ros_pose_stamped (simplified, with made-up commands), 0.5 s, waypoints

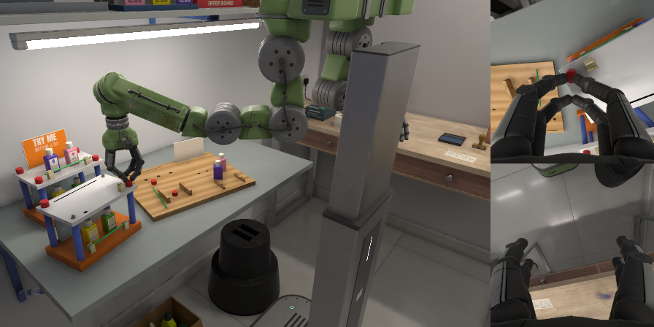R 7 -595 124, 0 0 -100, 97 -24 0, 126, tips 18 -74 147, 18 74 147, -18 74 147, -18 -74 147. L 416 459 182, -3 0 -100, 31 95 -1, 5, tips 19 7 145, 18 -14 146, -18 -6 145, -18 6 145. Base. Camera -438 958 677, 57 -70 -44, -77 -64 2
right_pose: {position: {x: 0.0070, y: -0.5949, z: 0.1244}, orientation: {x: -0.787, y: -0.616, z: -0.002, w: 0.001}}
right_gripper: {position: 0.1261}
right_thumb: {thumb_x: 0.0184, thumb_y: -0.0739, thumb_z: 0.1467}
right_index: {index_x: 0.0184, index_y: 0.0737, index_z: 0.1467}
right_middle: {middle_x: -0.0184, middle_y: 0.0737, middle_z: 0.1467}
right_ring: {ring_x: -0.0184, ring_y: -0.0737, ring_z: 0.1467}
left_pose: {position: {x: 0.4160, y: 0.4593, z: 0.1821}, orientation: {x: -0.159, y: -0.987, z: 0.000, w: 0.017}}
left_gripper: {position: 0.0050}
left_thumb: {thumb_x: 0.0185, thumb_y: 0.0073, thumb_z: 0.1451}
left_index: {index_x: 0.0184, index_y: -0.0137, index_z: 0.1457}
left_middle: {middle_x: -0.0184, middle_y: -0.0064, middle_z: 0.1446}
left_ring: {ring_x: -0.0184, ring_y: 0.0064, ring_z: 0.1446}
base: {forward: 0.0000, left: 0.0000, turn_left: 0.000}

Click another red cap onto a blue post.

right_pose: {position: {x: 0.0085, y: -0.5924, z: 0.1261}, orientation: {x: -0.787, y: -0.616, z: 0.000, w: 0.001}}
right_middle: {middle_x: -0.0184, middle_y: 0.0736, middle_z: 0.1467}
right_ring: {ring_x: -0.0184, ring_y: -0.0736, ring_z: 0.1467}
left_pose: {position: {x: 0.4154, y: 0.4609, z: 0.1682}, orientation: {x: -0.160, y: -0.987, z: 0.008, w: 0.017}}
left_gripper: {position: 0.0000}
left_thumb: {thumb_x: 0.0186, thumb_y: -0.0040, thumb_z: 0.1408}
left_index: {index_x: 0.0184, index_y: 0.0054, index_z: 0.1384}
left_middle: {middle_x: -0.0184, middle_y: 0.0057, middle_z: 0.1383}
left_ring: {ring_x: -0.0184, ring_y: -0.0055, ring_z: 0.1383}
base: {forward: 0.0001, left: -0.0001, turn_left: 0.000}
